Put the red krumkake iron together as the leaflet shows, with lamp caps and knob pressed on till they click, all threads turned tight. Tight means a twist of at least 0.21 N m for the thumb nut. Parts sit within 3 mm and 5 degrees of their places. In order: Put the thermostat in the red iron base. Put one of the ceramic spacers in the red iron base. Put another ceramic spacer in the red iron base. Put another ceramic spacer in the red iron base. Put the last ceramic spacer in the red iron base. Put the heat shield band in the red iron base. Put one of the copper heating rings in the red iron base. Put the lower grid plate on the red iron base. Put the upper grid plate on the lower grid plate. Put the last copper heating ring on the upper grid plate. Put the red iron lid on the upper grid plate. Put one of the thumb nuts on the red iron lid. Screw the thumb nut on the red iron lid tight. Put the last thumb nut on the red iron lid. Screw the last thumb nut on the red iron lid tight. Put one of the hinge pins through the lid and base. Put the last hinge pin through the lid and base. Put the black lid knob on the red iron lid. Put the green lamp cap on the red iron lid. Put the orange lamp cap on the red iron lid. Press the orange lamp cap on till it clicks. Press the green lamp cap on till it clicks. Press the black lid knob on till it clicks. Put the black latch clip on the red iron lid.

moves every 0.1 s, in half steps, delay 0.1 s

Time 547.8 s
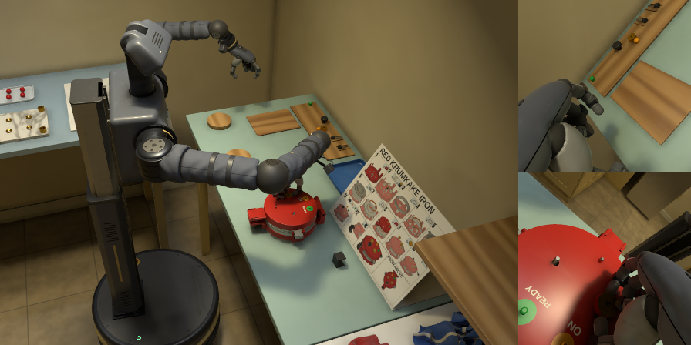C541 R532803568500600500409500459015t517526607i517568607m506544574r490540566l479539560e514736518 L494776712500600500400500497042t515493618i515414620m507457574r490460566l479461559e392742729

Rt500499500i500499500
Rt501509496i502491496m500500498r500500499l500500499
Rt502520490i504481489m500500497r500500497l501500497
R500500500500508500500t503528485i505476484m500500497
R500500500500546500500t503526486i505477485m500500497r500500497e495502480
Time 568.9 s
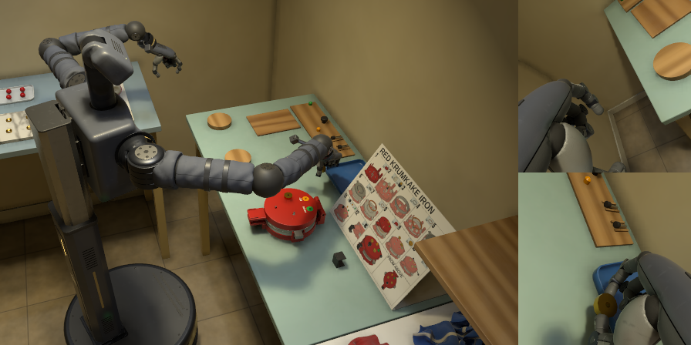C541 R564806603500600500539500592012t517528607i518564608m507545563r490542556l478542551e510742516 L417776714500600500409500458042t515493618i515414620m507457574r490460566l479461559e317742691

R476488452502462501500e489504455
R476486452502462501500
R476488452500462500500
R476490452497462501500
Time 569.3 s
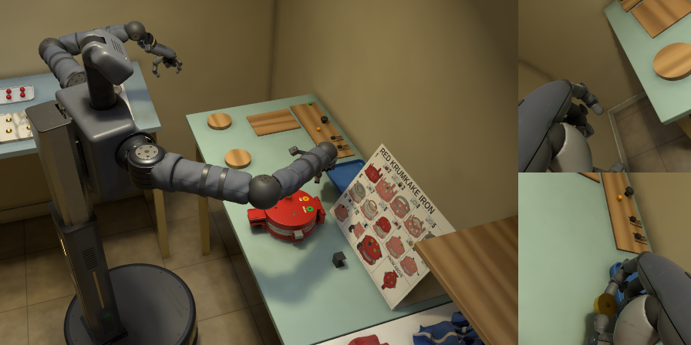C541 R558803593500600501513499599012t517528607i518564608m507545563r490542556l478542551e508743507 L417776714500600500409500458042t515493618i515414620m507457574r490460566l479461559e317742691

R476490450499462502500
R476488450500464500500
R476490450500464500500
R477488453499462502500
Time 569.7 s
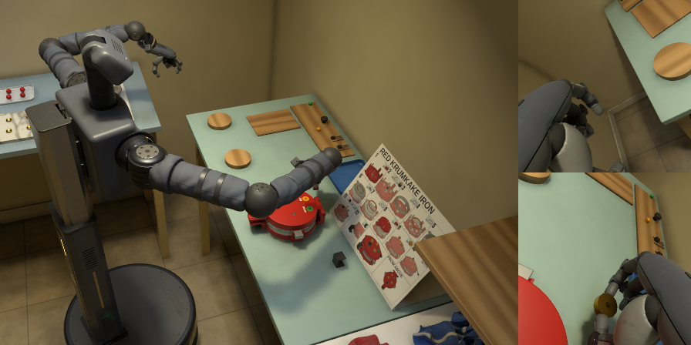C541 R553801582501600500485500599012t517528607i518564608m507545563r490542556l478542551e506744501 L417776714500600500409500458042t515493618i515414620m507457574r490460566l479461559e317742691

R477488453499462502500
R477488453500464500500e494492483
R476490452500464500500
R474488451499464502500
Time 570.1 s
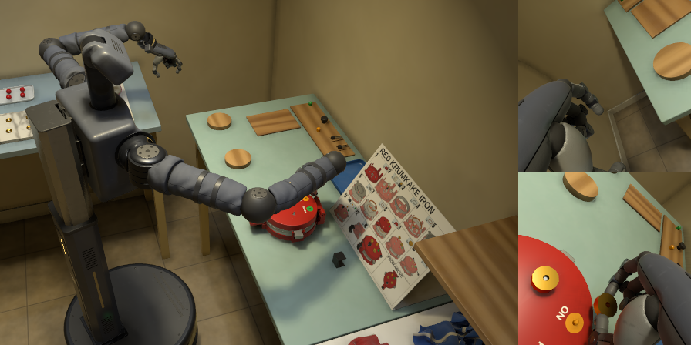C541 R549799573500600500462500592012t517528607i518564608m507545563r490542556l478542551e505744498 L417776714500600500409500458042t515493618i515414620m507457574r490460566l479461559e317742691

R476490452497462501500
R476490452498462499500
R478488451500464500500
R476488450499464502500
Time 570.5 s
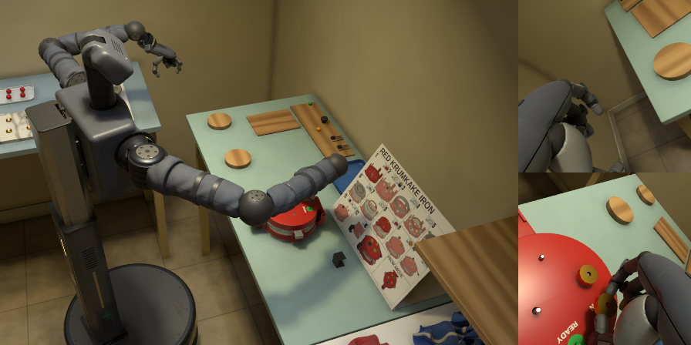C541 R543797563501600500438500578012t517528607i518564608m507545563r490542556l478542551e503743495 L417776714500600500409500458042t515493618i515414620m507457574r490460566l479461559e317742691

R476490452499464502500
R478492457500466500500
R480498462500470500500
R487516473497480501500
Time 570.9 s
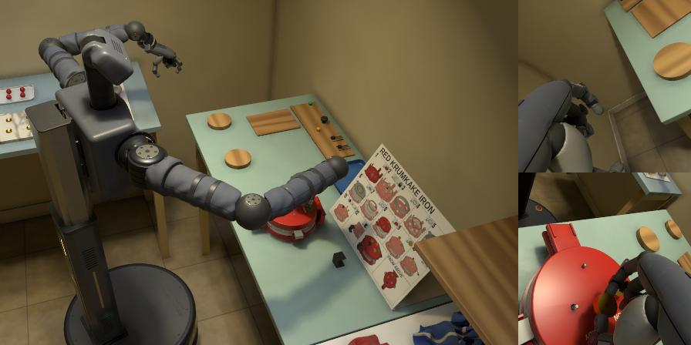C541 R538795553500600501419500559012t517528607i518564608m507545563r490542556l478542551e501743491 L417776714500600500409500458042t515493618i515414620m507457574r490460566l479461559e317742691

R494528489e500502500
R499522497e503498503
R502506501500500500500
hold
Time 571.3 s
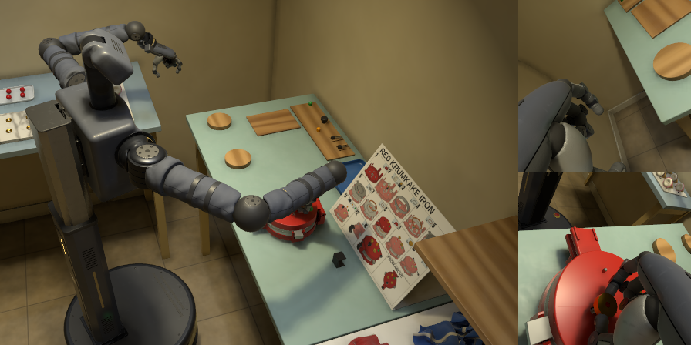C541 R536799549500600500414500552012t517528607i518564608m507545563r490542556l478542551e501743490 L417776714500600500409500458042t515493618i515414620m507457574r490460566l479461559e317742691

hold
R498502499
R498506499
R498508499
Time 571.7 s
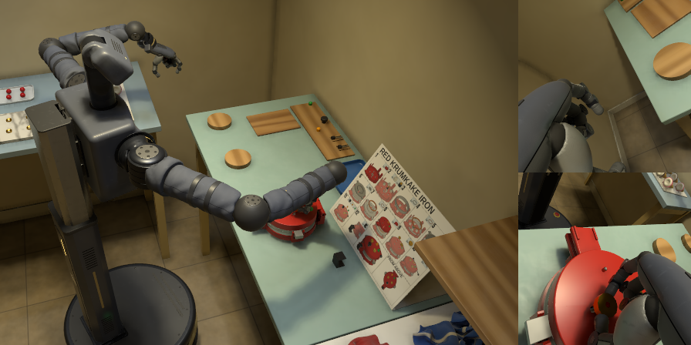C541 R536799549500600500414500552012t517528607i518564608m507545563r490542556l478542551e501743490 L417776714500600500409500458042t515493618i515414620m507457574r490460566l479461559e317742691

R498510499
R498512499
R498510499
R500512500
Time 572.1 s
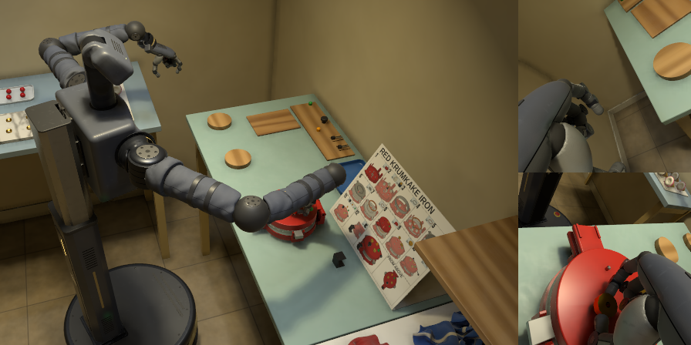C541 R536801549500600500414500552012t517528606i518564608m507545563r490542556l478542551e501744490 L417776714500600500409500458042t515493618i515414620m507457574r490460566l479461559e317742691

R500498500
hold
hold
hold
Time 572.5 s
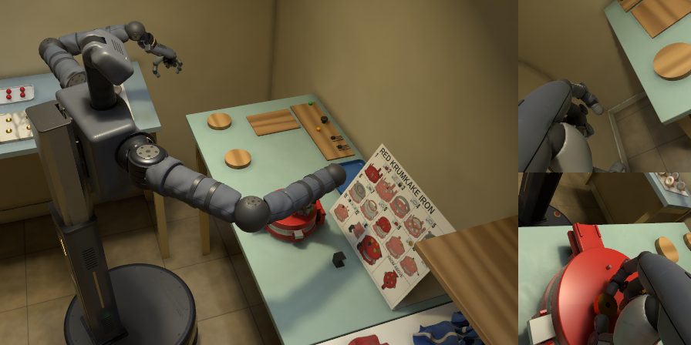C541 R536801549500600500414500552012t517528607i518564607m507545563r490542556l478542551e501744490 L417776714500600500409500458042t515493618i515414620m507457574r490460566l479461559e317742691

hold
R500500500
R500502500
R500504500
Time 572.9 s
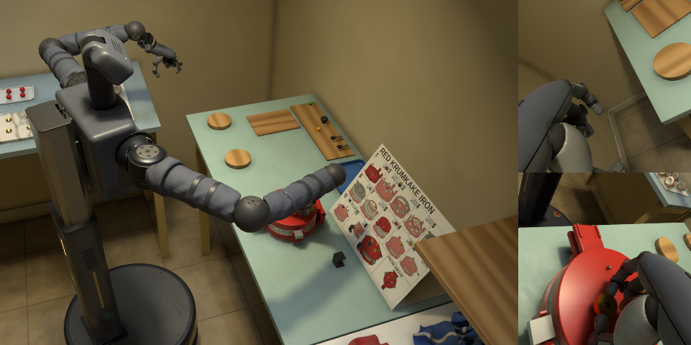C541 R536801549500600500414500552012t517528607i518564607m507545563r490542556l478542551e501744490 L417776714500600500409500458042t515493618i515414620m507457574r490460566l479461559e317742691

R500506500t499508496i502491496r500501500
R500508500
R501506498
R500504500
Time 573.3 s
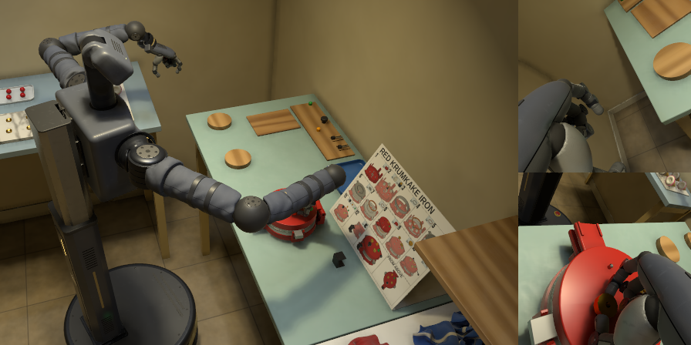C541 R536802549500600500414500552012t516528607i518564607m507545563r490543556l478542551e501744490 L417776714500600500409500458042t515493618i515414620m507457574r490460566l479461559e317742691

hold
hold
R500502500500540500500
R501502498500582500500
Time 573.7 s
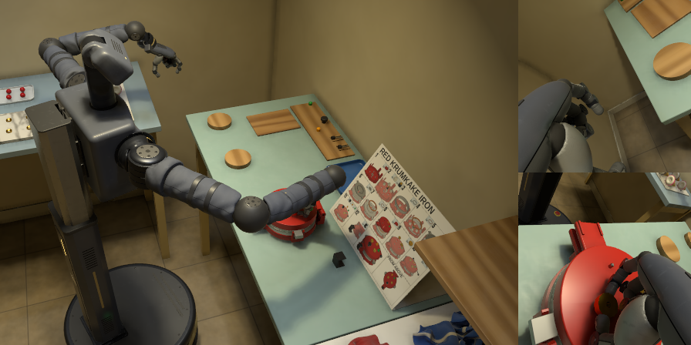C541 R536802549500600500420500561012t516528606i518564607m507545563r490543556l478542551e499744488 L417776714500600500409500458042t515493618i515414620m507457574r490460566l479461559e317742691

R501500496501602498500t501506497i501492498
R501502496501604498500
R501502496502604501500
R501502496502602501500
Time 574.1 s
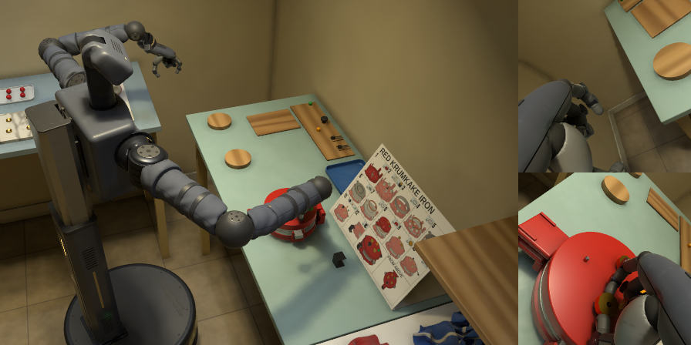C541 R537802549500600499473501596012t516528606i518565608m507545563r490543556l478542551e491744476 L416776714500600500409500458042t515493618i515414620m507457574r490460566l479461559e317742691

R501502496502594501500
R501502496501584498500
R501502498501578498500
R499502497500576500500
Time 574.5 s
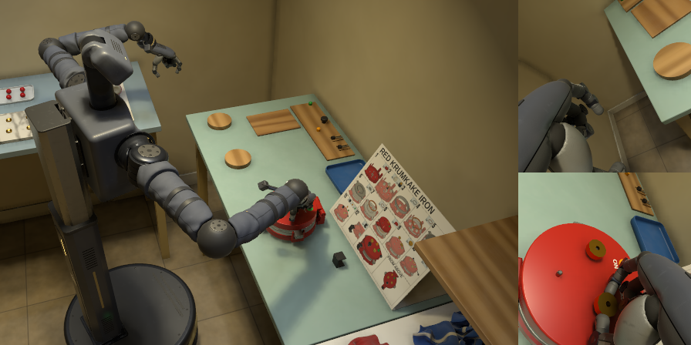C541 R537802548500600500545500589012t517528606i518565608m507545563r490543556l478542551e479741465 L416776714500600500409500458042t515493618i515414620m507457574r490460566l479461559e317742691

R499502497500574500500
R499502497500574500500
R499502497500578500500
R501502498500582500500
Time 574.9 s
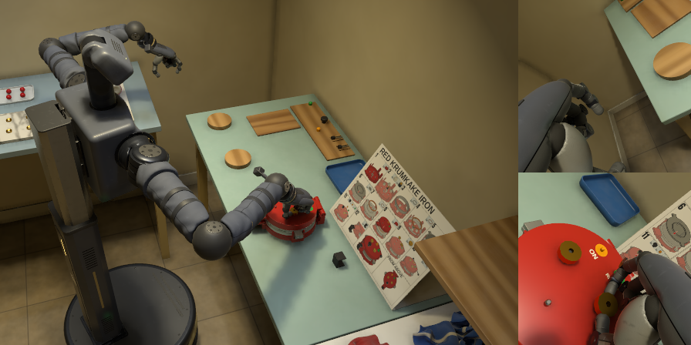C541 R537802548500600500581500559012t517529606i518565608m507545563r490543556l478542551e477741464 L417776714500600500409500458042t515493618i515414620m507457574r490460566l479461559e317742691

R501502498500588500500
R501502498500598500500e553508546 Le500502500
R501502498499602502500
R501502498499602502500
